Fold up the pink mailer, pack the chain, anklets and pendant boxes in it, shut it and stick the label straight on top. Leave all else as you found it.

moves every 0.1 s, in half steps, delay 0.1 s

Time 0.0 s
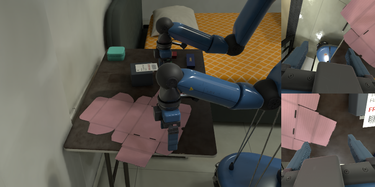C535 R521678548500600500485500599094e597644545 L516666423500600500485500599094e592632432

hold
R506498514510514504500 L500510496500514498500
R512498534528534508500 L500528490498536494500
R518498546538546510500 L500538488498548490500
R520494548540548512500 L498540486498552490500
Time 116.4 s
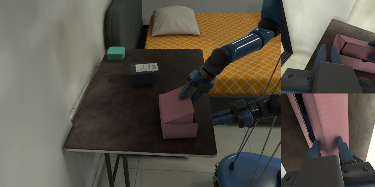C535 R539684498444583499417444498044e634626548 L558676456403523495493493600014e671621420

hold
hold
R502504502500500486514
R504504502500500474500
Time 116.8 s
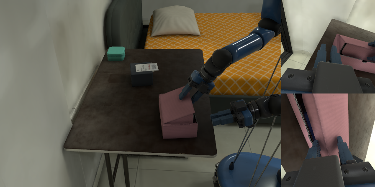C535 R539684498444583499417444498044e634626549 L558677456403523495493493600014e671621420

R502502502502500470500
R504502500502498472527
R510502500500500476500
R516504500500500480508
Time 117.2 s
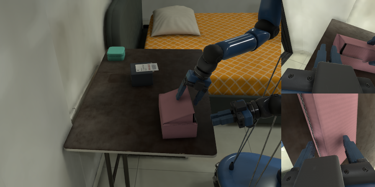C535 R540684498462593499407462497076e629626544 L558677456403523495493493600014e671621420

R518506502500500482500
R514508500502500482500
R512514500502500480500
R508518500500500480500
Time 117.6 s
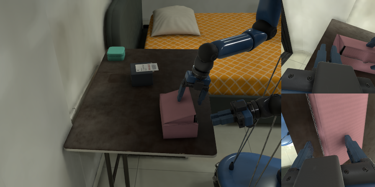C535 R544686498475597500403475497080e626626542 L558676456403523495493493600014e671621420

R504518502500500480500
R504516502502500482500
R502516500502500486500
R500516500500500492500
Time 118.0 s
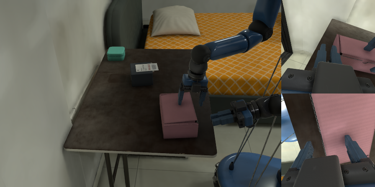C535 R545689499489599500401489497079e621626539 L558677456403523495493493600014e671621420

R500512500
hold
hold
hold
R500466502 L478460500492494494500
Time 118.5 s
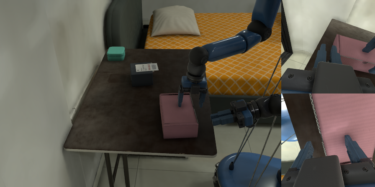C535 R545691499491600500400491497079e619626539 L558676456403523495493493600014e671621420

R500430504 L458420502484490486500
R494420522498492504500 L452406504482490482500
R488428552494480510500 L450402506480492482500
R484436570492474514500 L452414508476502480486
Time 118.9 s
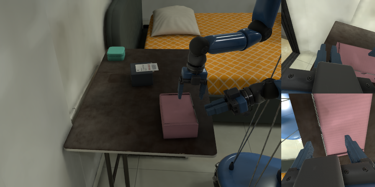C535 R544679501490599499401490494079e620626540 L551662456406530487487503599014e670621421

R482446576492472516500 L456438510474518480500
R482454576492472516500 L460458510476530480500
R482456574492472516500 L470476510478538482500
R482454574494472518500 L478494512480542484500
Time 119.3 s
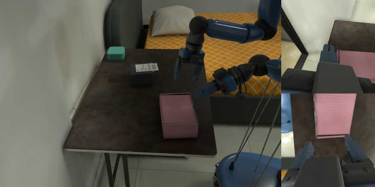C535 R541666517480597489406477475079e628626544 L541648458410542491500522598000e665623428

R484456574492472518500 L484504512482544484500
R482462578490478522500 L484504512482546484500
R478468582490484526460 L484504512482548484500
R474476590486494534460 L484506514480550482500
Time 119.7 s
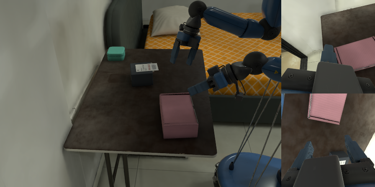C535 R537657534469592477417462459079e631626544 L536647460416552513534533588000e663624433

R472484600480504542460 L484506514480554480500
R470490604478514546460 L484504512478558480500
R470496602476520548473 L486504510478560480500
R470498600476522548500 L486506508478558480500
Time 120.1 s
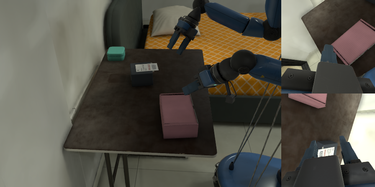C535 R531652555443575466433434468048e635626542 L533648463434567535570537561000e649626438

R472498600476524548500 L486504508478558480500
R478498586478520540500 L492502506484540486500
R484500568484516530500 L498500502494516494500
R490500540492510518500 L502500500
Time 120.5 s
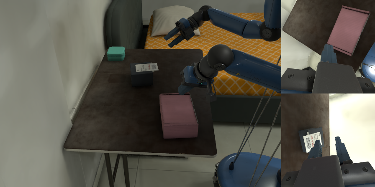C535 R525652576417543466457410491036e632626541 L530649465460580545592533523000e630625438

R498498514496504508500
hold
hold
hold
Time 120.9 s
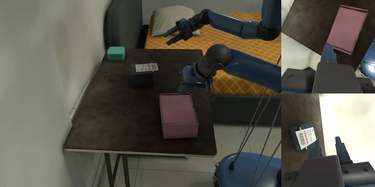C535 R524651582412534468465406497036e631626543 L530649465461580545592533521000e629625438

hold
R500502500 L500502500
R500510500e500510500 L500510500e500510500
R500524500e500526500 L500524500e498526500
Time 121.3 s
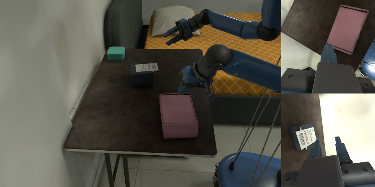C535 R524652582412535468464407497036e631626543 L530649465461580545592532522000e629625438

R500538500e500538500 L500538500e500538500
R500548500e500542500 L500550500e502542500
R500550500e500542500 L500552500e502542500
R500544500e500540500 L500542500e500540500
